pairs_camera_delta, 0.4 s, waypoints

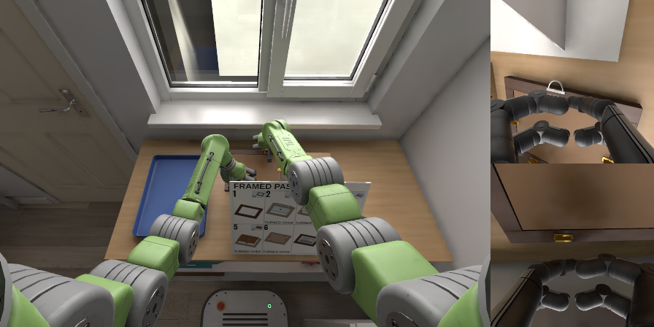R 91 -84 1012, -5 8 100, -100 -1 -5, 0, tips 1 0 146, 18 11 108, -18 11 108, -18 -12 108. L -2 92 903, 38 57 73, -93 23 30, 0, tips 0 0 146, 18 -11 108, -18 -11 108, -18 11 108. Base. Head 0 56. Camera 857, 0 -55 -83

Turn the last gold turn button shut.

R: position x=+3 y=+14 z=+20 rotation rx=+3.4 ry=+0.7 rz=+1.1 index index_x=+0 index_y=+0 index_z=+0 middle middle_x=+0 middle_y=+0 middle_z=+1 ring ring_x=+0 ring_y=+0 ring_z=+0 | L: position x=-2 y=+7 z=+17 rotation rx=+0.3 ry=+1.1 rz=+1.7 thumb thumb_x=+0 thumb_y=+0 thumb_z=+0 index index_x=+0 index_y=-1 index_z=+0 middle middle_x=+0 middle_y=+0 middle_z=+0 ring ring_x=+0 ring_y=+0 ring_z=+0 | base forward=+0 left=+0 turn_left=+0.0
